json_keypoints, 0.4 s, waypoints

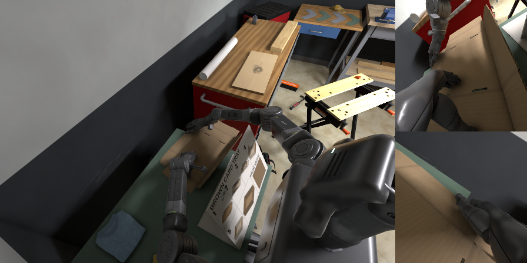R 543 -474 766, 10 20 -97, 98 13 13, 0, tips 64 96 80, 23 80 105, 4 84 111, -13 79 106, -32 68 92. L 440 -239 815, 1 -3 -100, -22 97 -3, 96, tips 15 11 122, 21 -105 124, 4 -107 125, -12 -106 122, -28 -105 102. Base. Camera 167 184 1689, 31 -57 -76, -89 -46 -2
{"right": {"points": [530.5, -498.4, 882.7, 532.9, -475.4, 764.5, 552.6, -472.9, 767.1], "thumb": [64.1, 95.5, 79.6], "index": [22.9, 80.5, 104.6], "middle": [4.5, 84.2, 111.1], "ring": [-13.3, 78.7, 105.6], "little": [-31.8, 68.3, 91.6]}, "left": {"points": [439.0, -235.3, 934.9, 427.1, -182.2, 813.2, 453.2, -295.2, 816.6], "thumb": [15.2, 11.1, 121.8], "index": [21.1, -105.5, 123.9], "middle": [4.2, -106.6, 125.0], "ring": [-12.5, -106.5, 121.8], "little": [-28.3, -104.5, 102.1]}, "base": [0.0, 0.0, 0.000]}

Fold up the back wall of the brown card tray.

{"right": {"points": [526.0, -494.4, 902.1, 532.7, -473.9, 783.6, 552.1, -470.7, 787.0], "thumb": [64.5, 95.6, 79.7], "index": [23.8, 77.2, 104.4], "middle": [4.5, 84.1, 111.0], "ring": [-13.6, 78.7, 105.8], "little": [-31.8, 68.4, 90.6]}, "left": {"points": [439.5, -233.2, 920.4, 425.7, -178.4, 799.7, 453.4, -291.0, 801.1], "thumb": [18.3, 8.0, 123.0], "index": [21.1, -105.5, 123.8], "middle": [1.3, -106.1, 126.5], "ring": [-12.4, -106.3, 121.8], "little": [-27.8, -105.0, 101.7]}}
